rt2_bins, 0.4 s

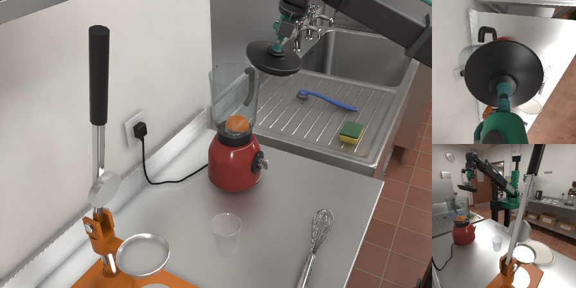R 171 -755 432, 5 -28 -96, -35 90 -28, 0. Camera 1081 -389 836, -70 -42 -58, -50 86 -3

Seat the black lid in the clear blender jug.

0 146 64 127 166 135 130 255
